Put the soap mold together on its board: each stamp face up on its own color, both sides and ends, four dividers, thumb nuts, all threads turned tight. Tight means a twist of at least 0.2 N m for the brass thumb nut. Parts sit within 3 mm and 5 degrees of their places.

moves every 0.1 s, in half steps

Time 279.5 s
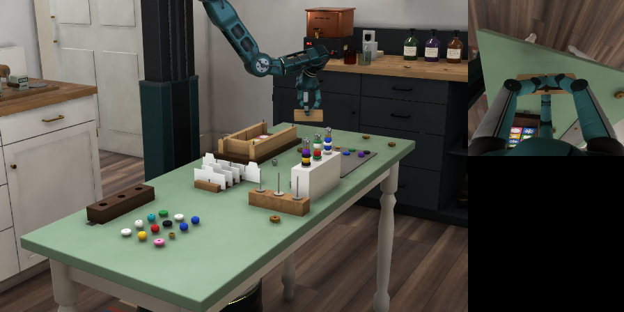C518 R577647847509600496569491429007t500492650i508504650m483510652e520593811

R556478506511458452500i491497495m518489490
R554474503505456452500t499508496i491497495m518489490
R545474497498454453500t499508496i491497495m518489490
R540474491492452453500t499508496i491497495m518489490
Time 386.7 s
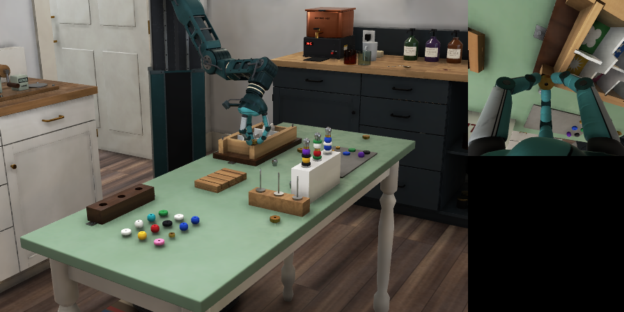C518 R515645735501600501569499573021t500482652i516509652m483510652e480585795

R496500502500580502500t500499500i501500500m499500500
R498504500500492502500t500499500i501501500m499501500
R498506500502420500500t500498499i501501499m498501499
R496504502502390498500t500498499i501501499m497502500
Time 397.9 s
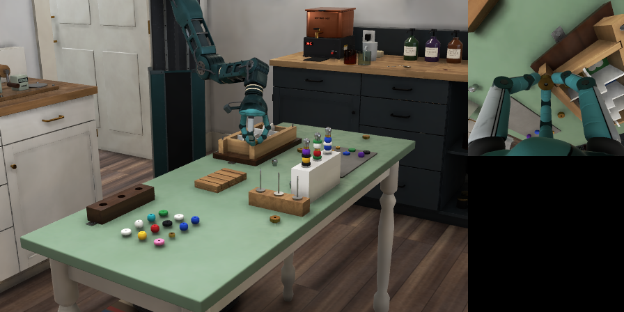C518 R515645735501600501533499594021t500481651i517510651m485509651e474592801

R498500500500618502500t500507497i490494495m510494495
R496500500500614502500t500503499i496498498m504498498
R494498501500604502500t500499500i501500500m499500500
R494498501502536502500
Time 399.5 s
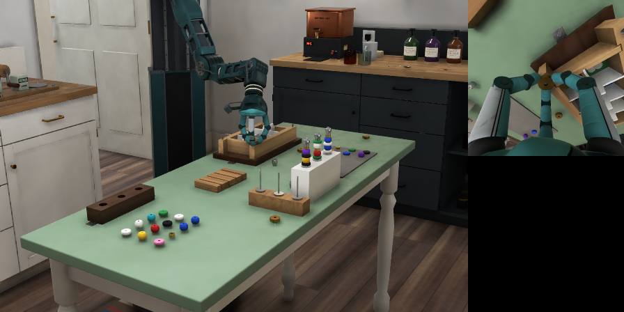C518 R515645735500600501519499598021t500481651i517510651m485509651e474592801

R496500500500618502500
R496500500500614502500t500504498i494497497m505497497
R494498501500610502500t500500499i500500499m499500500
R494498501500552502500t500499500i501500500
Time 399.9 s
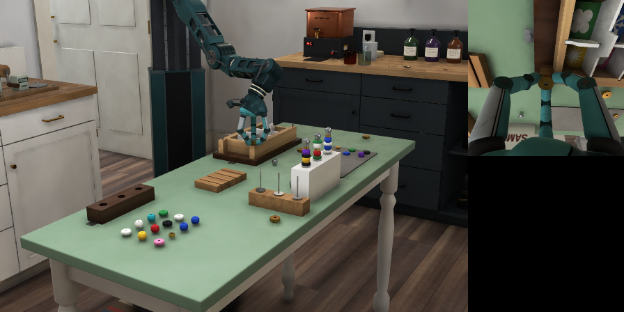C518 R515645735500600500592500540023t500480651i518510652m485509651e484580791

R496500502502466500500t500499500m499500500
R498500502502408498500
R496500502500388498500
R496502502500382498500
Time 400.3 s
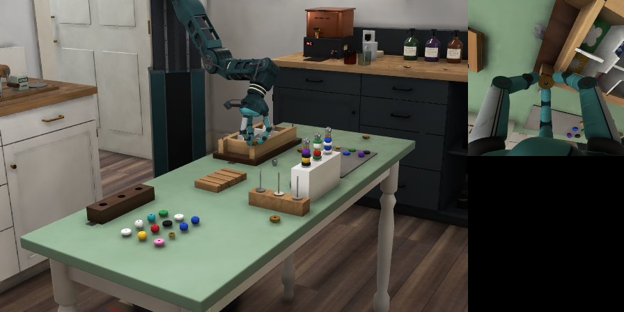C518 R515645735500600501561499580025t500479651i519511652m483510651e478588798

R496504502500382500500
R496504500500384500500t500498501i501500500m498501501
R496502500500388498500t500503499i495497498m504498498
R494500497t500508497i489493495m510494495
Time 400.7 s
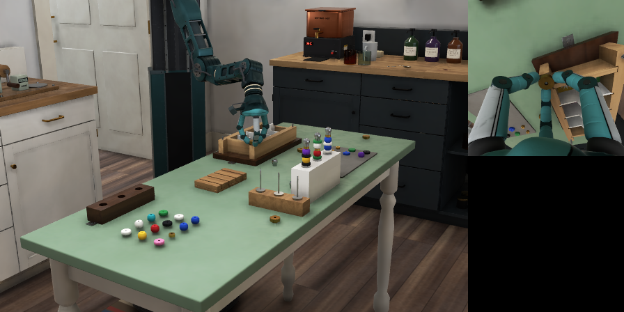C518 R515645735499600501488499599026t500478652i519511652m483510652e469596804

R494502497500528500500t500512495i484491492m515491492
R496502498500592500500
R498500498498614500500
R498500498500618502500
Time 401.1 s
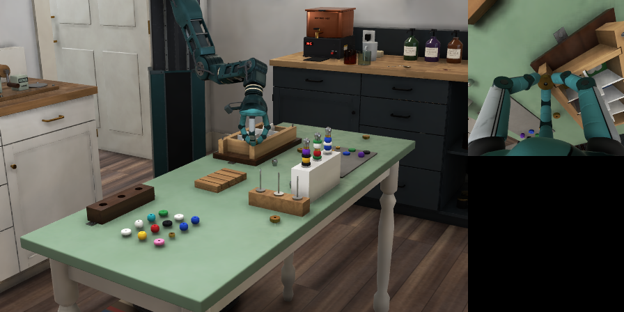C518 R515645735500600501526499597021t500481651i516509651m485509651e473593802

R496500498500618500500
R494498499500616500500t500505498i493496497m506496497
R494498501500610502500t500499500i499500500m500500501
R492498501500588502500i501500500m499500500
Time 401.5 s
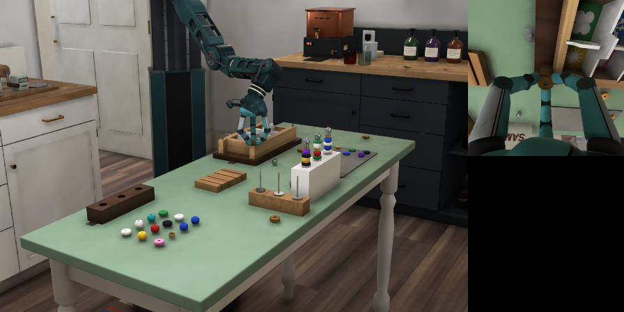C518 R515645735501600500590499543022t500480651i517510651m484509651e483581792

R492498503500544502500t500499500
R492498503502512500500m500500499
hold
hold
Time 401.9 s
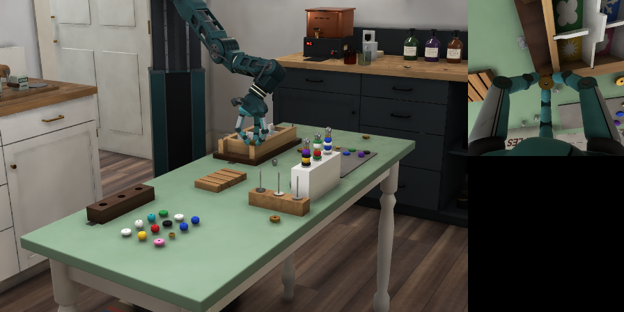C518 R515645735500600500597500525025t500479651i518510652m483510651e486576788

R496500502500454498500t500501500
R498502502500410498500m502499499
R498502502500390500500
R498500500500386500500i498499499
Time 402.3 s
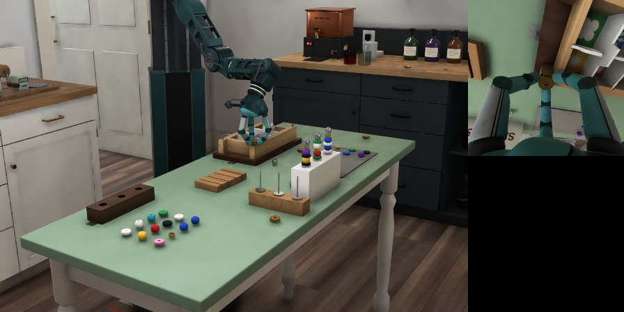C518 R515645735500600501570499571025t500479651i518511652m484509651e480586796

R496502502500384498500
R494502499500384498500t500499501i499499500m499501501
R494502499500384500500t500504498i493496497m505497498
R496502498498396500500t500509496i488493494m511494495
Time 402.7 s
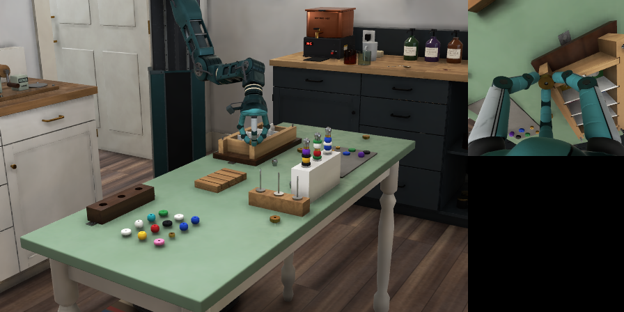C518 R515645735500600501490499600024t500479652i518510652m484510651e470595803

R496502498498472498500t500512495i485492493m514492493
R496502500500560500500t500510496i486492493
R496502500500606500500t500507498i489494495m510494495
R496502500500616500500t500506498i490495496m508495496
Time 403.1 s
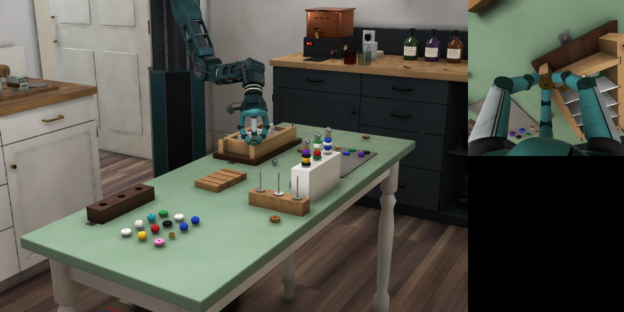C518 R515645735500600501502499600021t500481651i517510651m485509651e472594803

R496500500500618500500t500507497i489494495m510494495
R496500500500616502500t500506497i490494495m509495496
R496500502500614502500t500503499i496498498m503498498
R494498503500604500500t500499500i501500500m499500500
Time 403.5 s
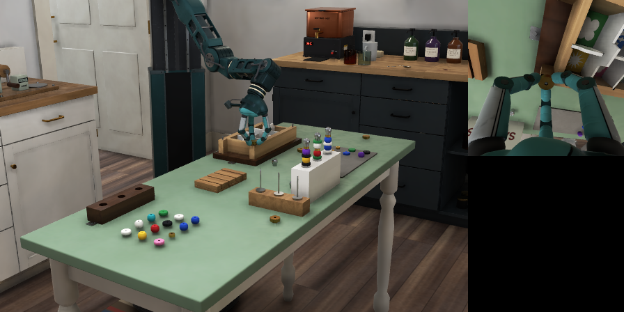C518 R515645735500600500584500554021t500481651i517510651m485509651e482583793

R494498501500536500500t500499500
R498500502502448500500t500499500
R498502502502400498500
R496502502500386498500
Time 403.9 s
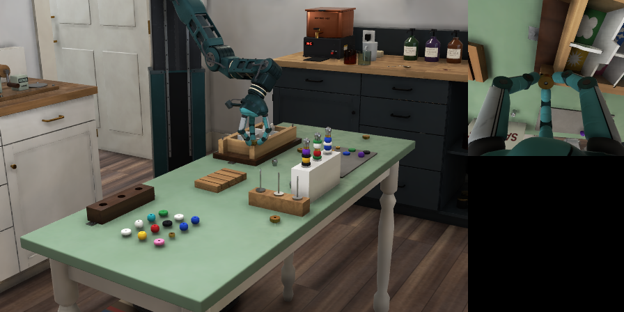C518 R515645735500600501573499568025t500479652i518511652m484509651e480585795

R496500500498384498500
R496500500500382500500t500498501i502501501m498501502
R496502500500384500500t500499500i500500501m499501501
R496504500500390500500t500505499i494496498m505497498
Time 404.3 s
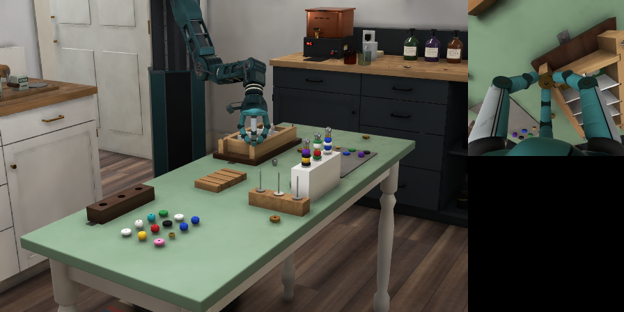C518 R515645735500600501505499600027t500478652i519511652m483510652e470595803

R494502497498456498500t500510496i487492494m512493494
R494502497500546498500t500512495i484491491m515492492
R496500500500598500500t500507496i489494494m510494494
R498500500500614502500t500506497i491495495m509495495
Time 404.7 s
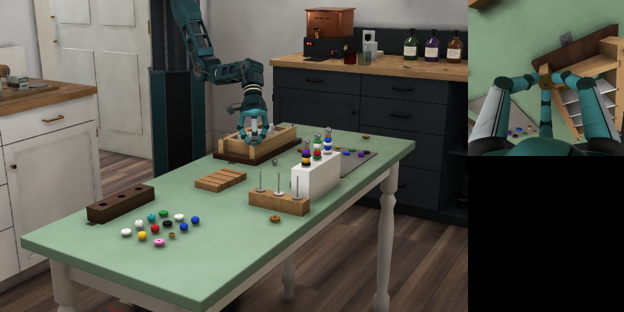C518 R515645735500600501497499600021t500481651i517510651m485509651e471594803

R498500500500618502500t500507497i490494495m510494495
R496498500500618500500t500508497
R496498502500614500500t500503499i495497498m504497498
R494498503500610502500t500499500i499500500m499500500
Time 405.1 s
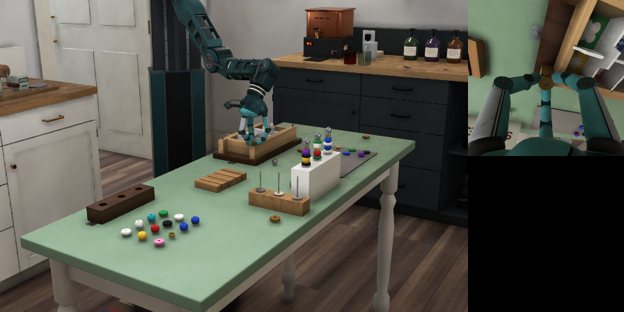C518 R515645735501600500582499558022t500480651i517510651m485509651e482584794

R494498501500552502500t500499500i501501500
R498500502500464500500
R498500502502408498500
R496500502500388498500
